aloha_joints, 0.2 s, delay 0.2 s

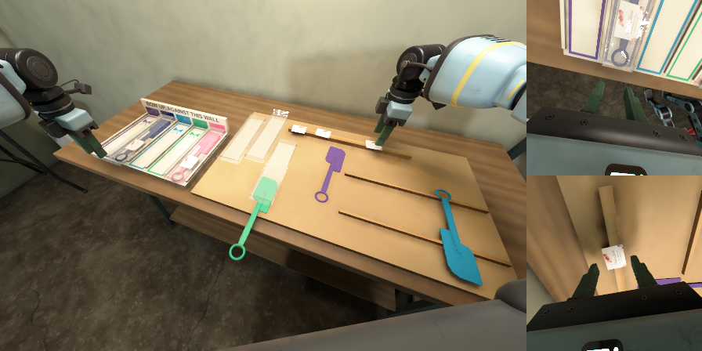R joints 133 41 -114 50 -73 81 -57, 654 -440 65, 1 1 -100, -90 44 0, 57. L joints 129 34 -103 45 100 -88 -20, 677 390 85, 0 0 -100, -49 -87 0, 36. Torso joints 321. Base. Head -8 49. Camera 218 -11 438, 65 -9 -75, -14 -99 0
[2.258, 0.595, -1.791, 0.783, 1.753, -1.527, -0.343, 0.32, 2.318, 0.711, -1.989, 0.877, -1.268, 1.421, -1.001, 0.52, 0.321, 0.000, 0.000, 0.000, -0.141, 0.854]

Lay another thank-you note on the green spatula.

[2.258, 0.596, -1.791, 0.784, 1.752, -1.527, -0.342, 0.32, 2.260, 0.704, -1.985, 0.866, -1.275, 1.371, -1.003, 0.44, 0.321, 0.000, 0.000, 0.000, -0.141, 0.855]
